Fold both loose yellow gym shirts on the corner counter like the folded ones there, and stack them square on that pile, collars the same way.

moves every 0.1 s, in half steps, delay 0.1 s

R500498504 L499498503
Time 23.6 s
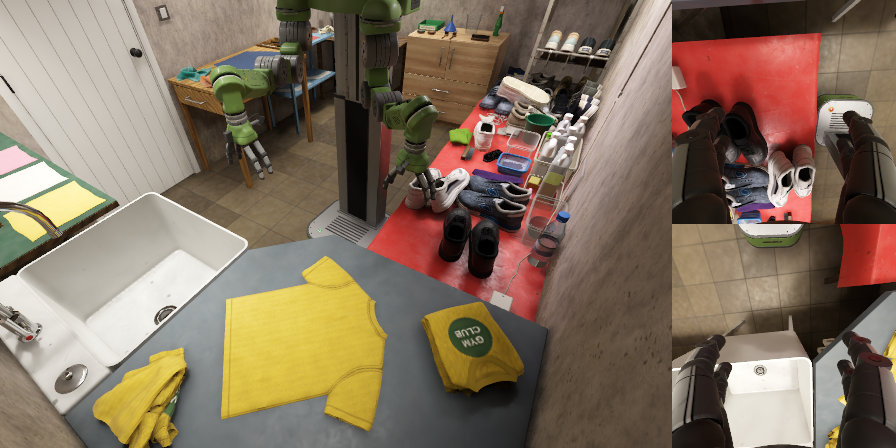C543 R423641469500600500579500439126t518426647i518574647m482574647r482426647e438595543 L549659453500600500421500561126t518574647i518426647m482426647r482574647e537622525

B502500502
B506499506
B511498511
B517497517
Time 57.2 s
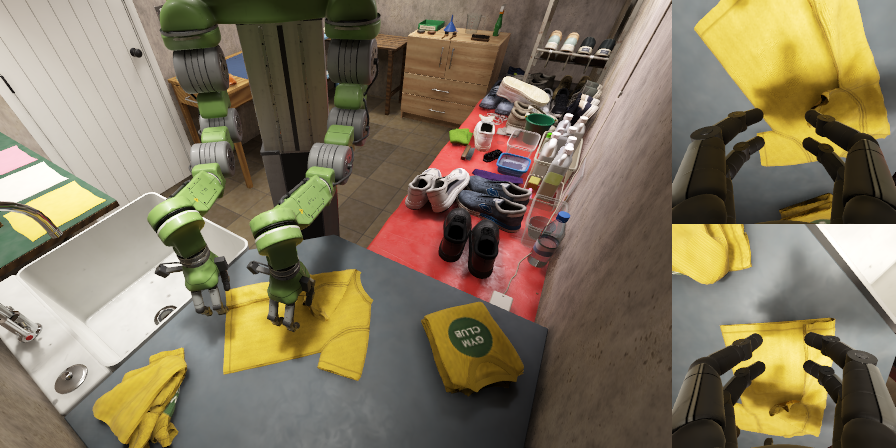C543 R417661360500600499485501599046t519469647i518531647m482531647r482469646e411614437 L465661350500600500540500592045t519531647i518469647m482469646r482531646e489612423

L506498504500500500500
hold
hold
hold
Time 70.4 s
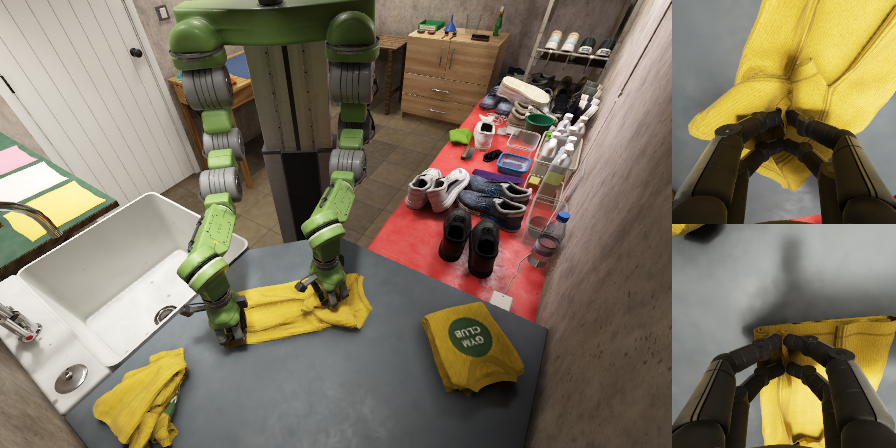C543 R428686351499600501479499598000t518491644i518507643m482509644r482494643e416629427 L487683373500600500435500576000t519508644i518494643m482495643r482505643e501631449

L494492517500494500500
L494494517500492500500
L493498516500492500500
L493502516502492499500
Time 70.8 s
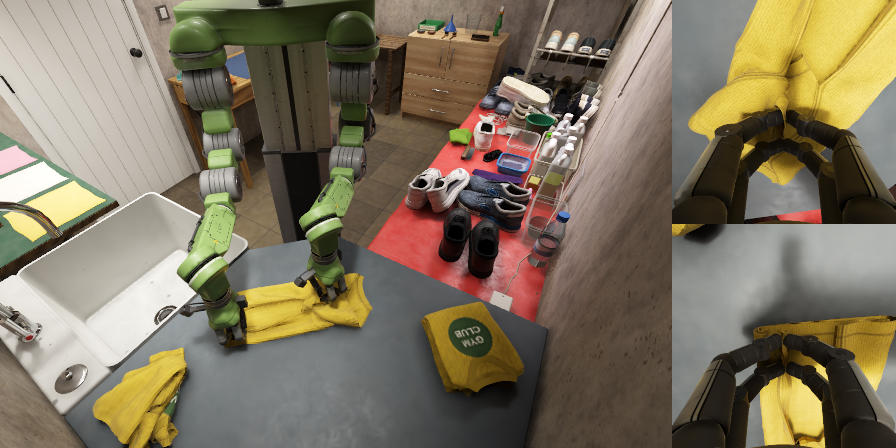C543 R428685351499600501479499598000t518491644i518507643m482509644r482494643e416629427 L486682376500600500431500573000t519508644i518494643m482495643r482505643e501630451

L495504515502492499500e498506507
Re501500497 L495504515500494500500e501514508
Re499496498 L496504512500496500500e500514506
L497500508
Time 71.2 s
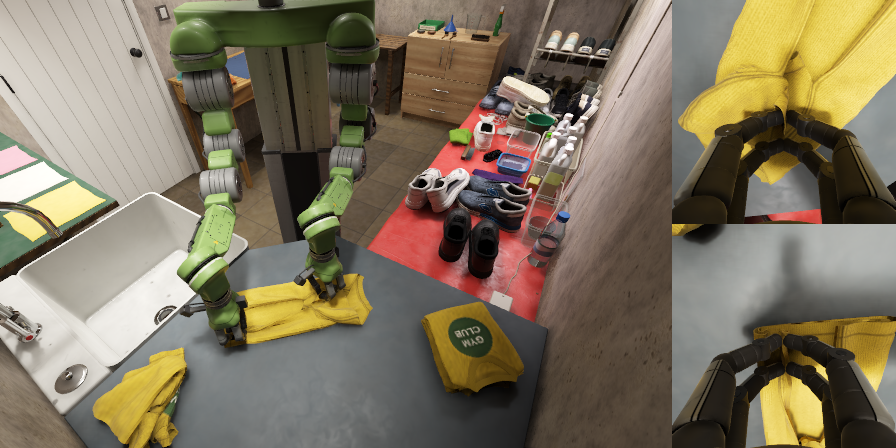C543 R428686351499600501479499598000t518491644i518507643m482509644r482494643e416629427 L485683379500600500428500569000t519508644i518494643m482495643r482505643e501631453

L500500504
hold
hold
Rt500521488i500472483m500470482r500530482 Lt500480489i500528482m500526483r500473483
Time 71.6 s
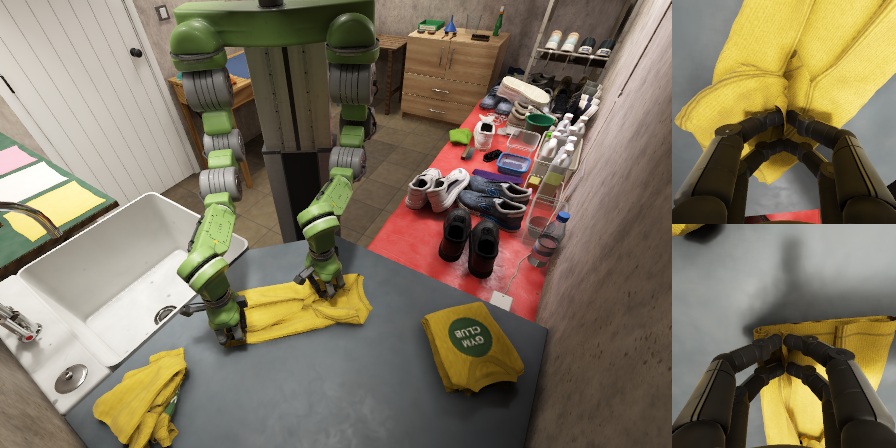C543 R428686351499600501479499598000t518491644i518507643m482509644r482494643e416628427 L484683379500600500428500569000t519508644i518494643m482495643r482505643e501632454

Rt500519489i500475485m500472484r500527484 Lt500483491i500525485m500523486r500476486
Rt500516492i500479489m500476488r500523488 Lt500484492i500523487m500522488r500478488
R500500504t500512495i500485493m500483492r500517492 L497498503t500489495i500517492m500515493r500484492
Rt500510496i500488495m500485494r500514494 Lt500499500i500502499m500501500r500499499
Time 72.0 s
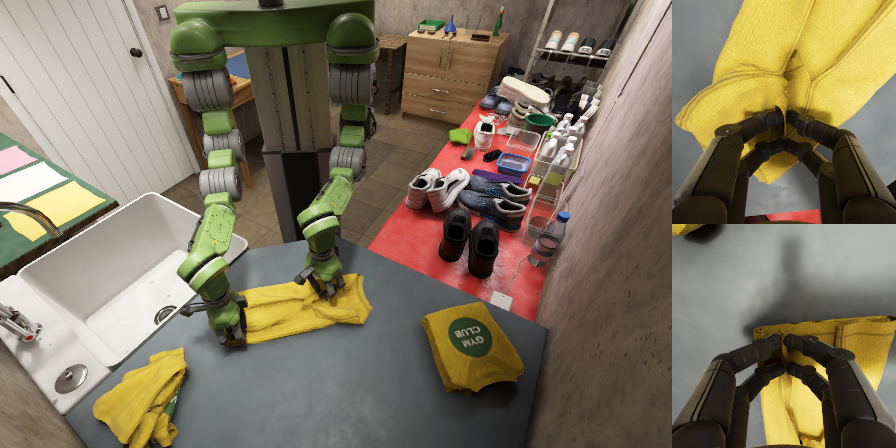C543 R428686351499600501479499598000t518491645i518507643m482509645r482494644e416628427 L484683379500600500428500569000t519508644i518494644m482495643r482505643e501632454

R498498505t500506497i500492497m500490495r500509496 L498500505t500506502i500492503m500491503r500509503
R498498507t500499500i500501501m500499500r500499500 L498500505t500507502i500490503m500490503r500509503
R498500507t500492501i500510503m500508501r500490502 L496498506t500510502i500487503m500489502r500510502
R498498507t500494502i500509504m500507502 L496498506t500504501i500494501m500495501r500505501
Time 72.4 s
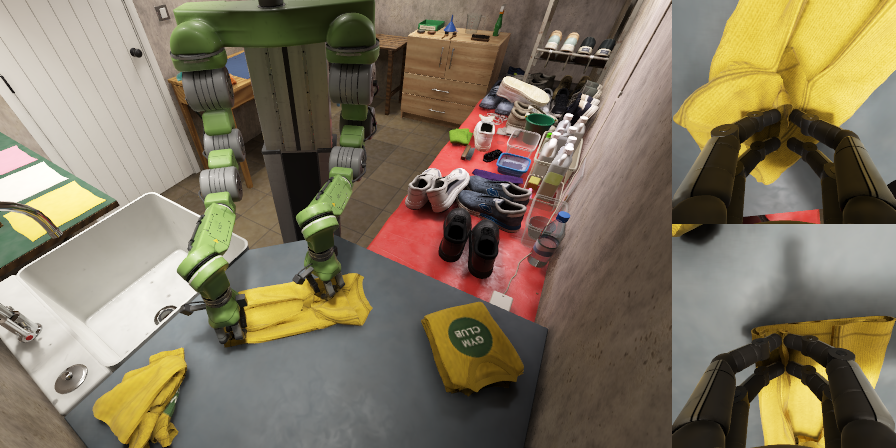C543 R428685352500600501479499598002t518490645i518508644m482510645r482493644e416629427 L484683380500600500428500569011t519514646i518487646m482487646r482513646e501632454

R499498509t500491501i500512502m500511501r500487502 L496498506t500505500i500495500m500494500r500506500
R499498509t500495501i500505501m500505501r500494501 L496498506t500502500i500498500m500497500
R499498509t500491501i500506500m500506501r500493501 L495498508t500505500i500496500m500495500r500505500
R499498509t500494500i500502499m500502500r500497500 L495498508t500502500
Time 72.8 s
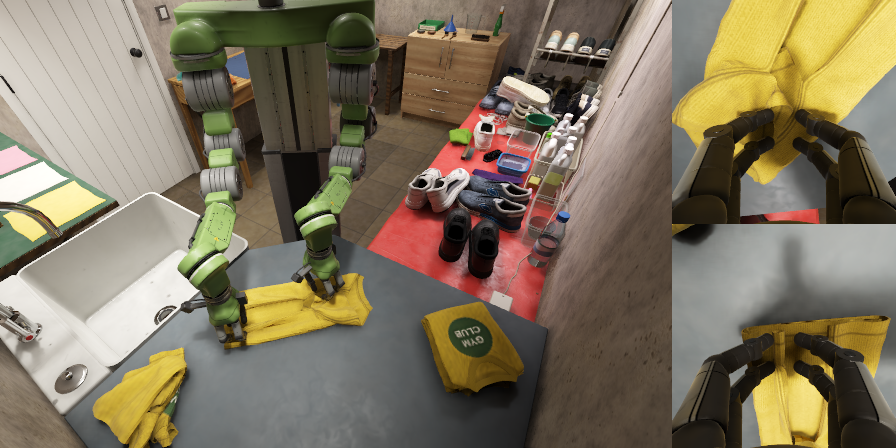C543 R428685353500600500479499598024t518480647i518520647m482520647r482480646e415629429 L483683381500600500427500569024t519520647i518480647m482480646r482520646e501632455

R497498510t500491500i500505500m500505500r500494500 L495498508t500505500i500495500m500495500r500505500
R497498510t500495500i500502500m500503500r500498500 L493500509t500502500i500497500m500497500r500503500
R498498511t500496500i500505500m500505500r500496500e499498503 L492500512t500504500i500496500m500496500r500504500e500508504
R499496513t500499500i500505500m500504500r500496500 L491498514
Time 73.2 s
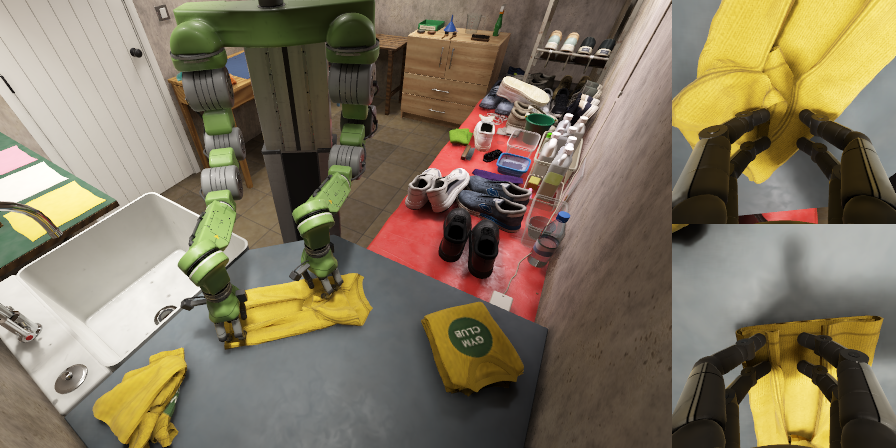C543 R427685355499600500479499598035t518472647i518523647m482524647r482476646e415630430 L481683383500600500428500569032t519524647i518476647m482476646r482524646e501632456

R498496516m500504500r500496500 L489496517t500504500i500496500m500496500r500504500
R497496520t500499500i500504500m500504500r500496500 L486496520t500502500
R495496521 L487496522t500503500i500497500m500497500r500503500
R495496521t500498500i500503500m500503500r500497500 L488496520i500498500m500497500r500502500
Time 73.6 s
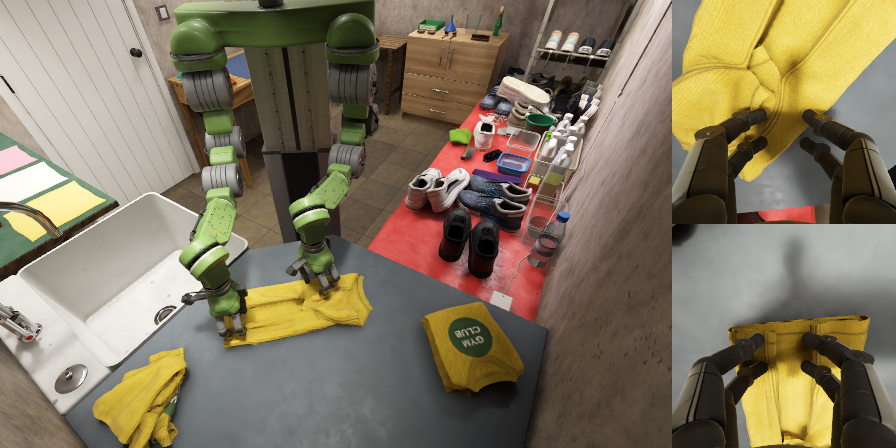C543 R427685358500600500479500598041t518471647i518529647m482528647r482471647e415630433 L479683386500600500428500569039t519528647i518472647m482472647r482528646e500633459

R497496520t500498500 L491496516t500503500i500497500m500497500r500503500
R496492519500502500500t500498500i500502500m500502500r500498500 L494494511500498500500
R498484518500510500500t500498500i500502500m500502500r500498500 L502484506500492500500t500503500i500497500m500497500r500503500
R501476519500520500500t500498500i500503500m500503500r500498500 L513472501500484500500
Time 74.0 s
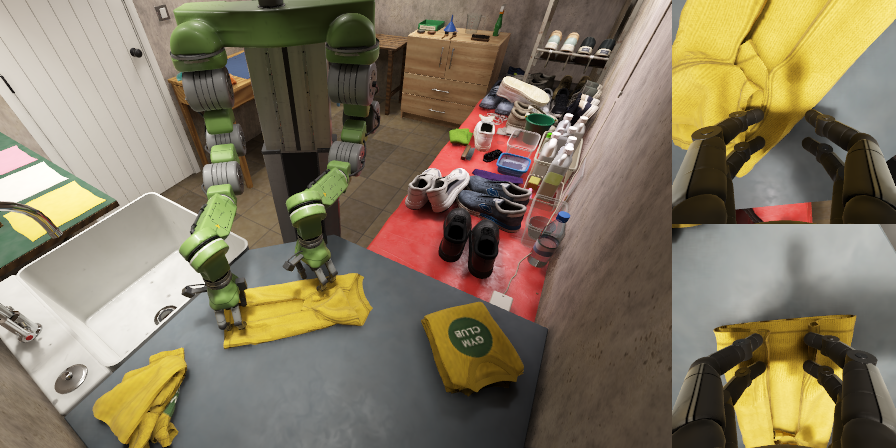C543 R426683363500600500483500598047t518469647i518531647m482531647r482469647e414631438 L477681389500600500426500567046t519531647i518469647m482469647r482531647e501632461

R503464518500524500500t500497500i500503500m500503500r500497500 L527462498500482500500t500503500i500497500m500497500r500503500
R505456518502524499500 L535454497500482500500i500497500
R508460516503524501500t500497500i500503500m500503500r500497500 L542456497500482500500t500503500i500496500m500497500r500504500
R510468513501526502500 L545464493500480500500m500497500r500503500
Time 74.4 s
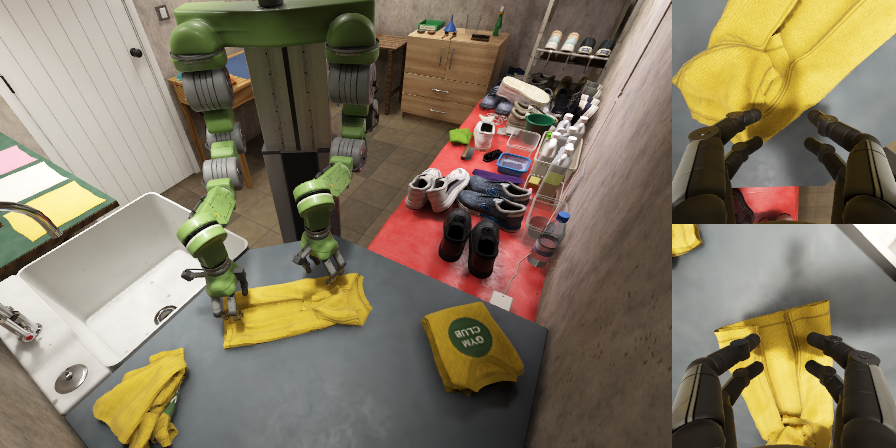C543 R427675366500600500499500600052t518466647i518534647m482534647r482466647e414629440 L483673388500600500418500558051t519534647i518466647m482467646r482533646e502629461

R513478512500530500500r500498500 L546476491500478500500
R515486511500536500500t500499500i500502500m500502500r500498500 L548484490500478500500t500501500
R520490512500540500500i500501500m500501500 L550488489500476500500r500501500
R524492512500540500500 L551488489499476498500
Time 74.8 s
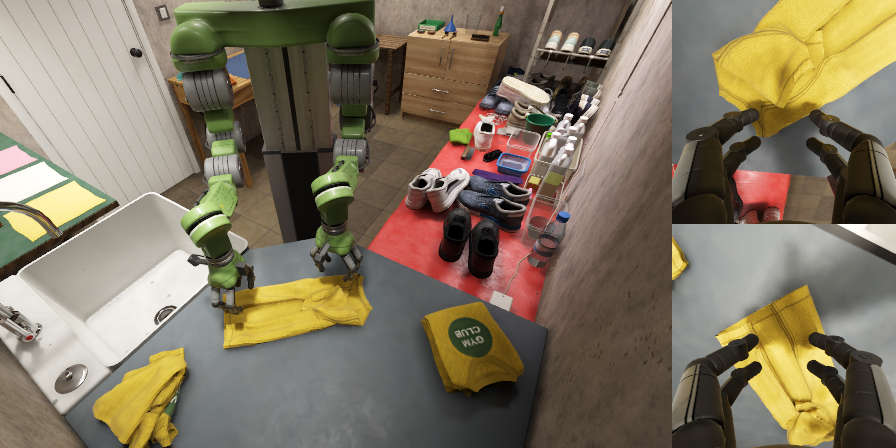C543 R430671368499600500523500597056t518464647i518536647m482536647r482464646e415628441 L494668386499600500410499543055t519536647i518464647m482464646r482536646e503629459

R528492513500538500500 L556488485499476498500
R532492511500538500500t500499500i500501500m500501500r500499500 L560490483500476500500t500501500i500499500m500499500r500501500
R539494511500538500500 L562492482500476500500
R542494514500540500500e515490501 L565492479499476498500e514502471
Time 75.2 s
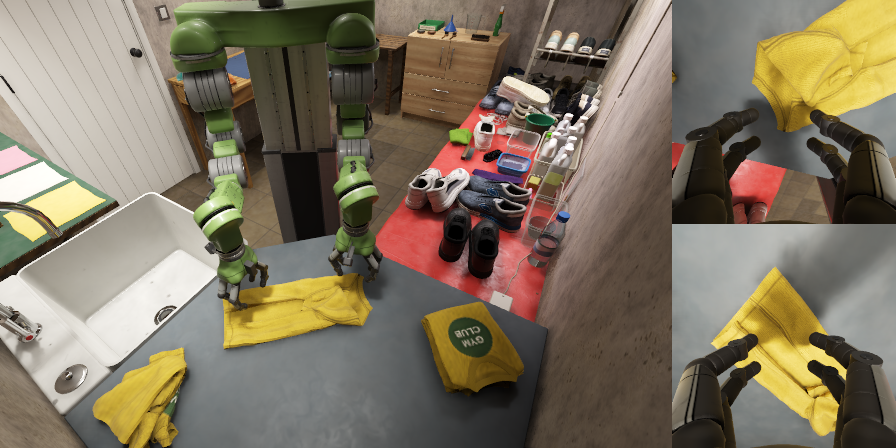C543 R436670370499600500551500586057t518464647i518536647m482536647r482463646e417629442 L506666382499600500403499526056t519536647i518464647m482464646r482536646e506627456

R546494514502540499500e508486503 L570492477499476498500i500499500m500499500e519504467
R548496513500538500500t500499500i500501500m500501500r500499500e508490499 L574494475499476498500t500501500r500501500e521498466
R553496514500538500500e511494500 L576496475499476498500i500499500m500499500e525496465
R555496515500540500500e510494498 L578496474499476498500e528496461
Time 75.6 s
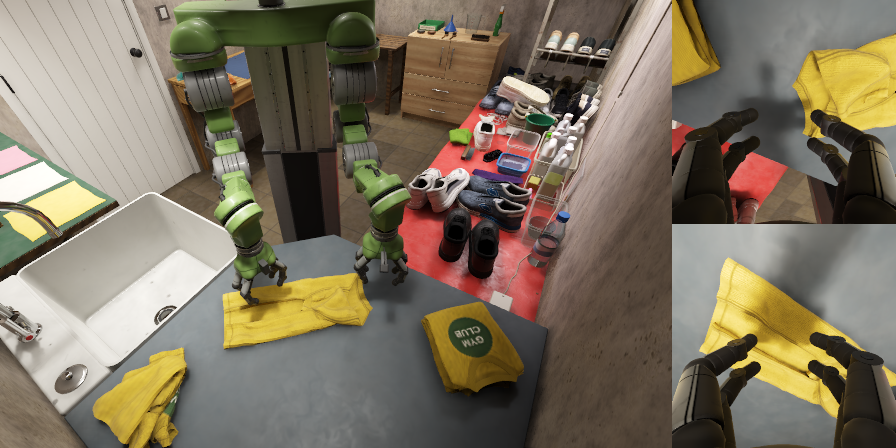C543 R447669373499600500574500568058t518463647i518537646m482537647r482463646e420627442 L522665377500600500400500508058t519537647i518463647m482463646r482537646e510627450

R557498514500540500500 L582496473500476500500e532488460
R556498512500536500500 L579496471499478498500e533482464
R536498510500522500500e514502492 L551496482497486499500e521490477
R511498506499508498500
